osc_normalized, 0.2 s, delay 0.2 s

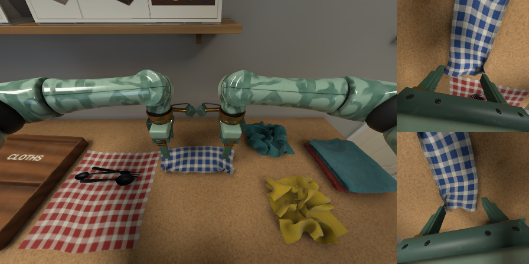R 484 -87 904, 0 2 -100, 100 -1 0, 81. L 486 104 904, 0 0 -100, -100 0 0, 81. Base. Head 0 46. Camera 194 0 1266, 70 0 -72, 0 -100 0

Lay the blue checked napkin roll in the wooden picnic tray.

[0.039, 0.075, -0.044, 0.032, 0.000, 0.000, -0.51, 0.027, -0.059, -0.044, -0.033, 0.000, 0.001, -0.54, 0.000, 0.000, 0.000, 0.000, 0.000]
